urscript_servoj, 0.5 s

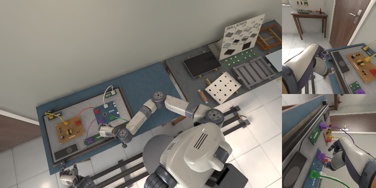R joints 66 -9 -91 87 7 -74 22, 527 228 100, 70 -23 -67, 39 92 10, 26, tips 14 18 124, 15 75 126, 6 43 73, -10 40 65, -22 39 59. L joints -29 54 36 121 33 -60 94, 476 530 143, 64 -25 -73, -38 -92 -2, 26, tips 15 -19 124, 15 -75 125, 6 -44 74, -10 -40 66, -21 -39 60. Torso joints 664. Base. Camera 256 198 1166, 23 -28 -93, -70 -71 4
servoj([1.1524, -0.1657, -1.5810, 1.5137, 0.1155, -1.2977, 0.3920]) # right
rq_move(185) # right
set_thumb([0.014, 0.018, 0.124]) # right
set_index([0.015, 0.075, 0.126]) # right
set_middle([0.006, 0.043, 0.073]) # right
set_ring([-0.010, 0.040, 0.065]) # right
set_little([-0.022, 0.039, 0.059]) # right
servoj([-0.5114, 0.9507, 0.6287, 2.1102, 0.5685, -1.0465, 1.6381]) # left
rq_move(187) # left
set_thumb([0.015, -0.019, 0.124]) # left
set_index([0.015, -0.075, 0.125]) # left
set_middle([0.006, -0.044, 0.074]) # left
set_ring([-0.010, -0.040, 0.066]) # left
set_little([-0.021, -0.039, 0.060]) # left
set_torso([0.664])
set_base([0.000, 0.000, 0.0000])

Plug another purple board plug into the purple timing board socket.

servoj([1.0606, -0.1899, -1.6096, 1.7872, 0.0222, -1.5992, 0.4169]) # right
rq_move(186) # right
set_index([0.015, 0.075, 0.125]) # right
set_ring([-0.010, 0.040, 0.066]) # right
set_little([-0.021, 0.039, 0.059]) # right
servoj([-0.5108, 0.9523, 0.6298, 2.1103, 0.5703, -1.0485, 1.6384]) # left
set_thumb([0.015, -0.018, 0.124]) # left
set_torso([0.662])
set_base([0.000, 0.000, -0.0001])
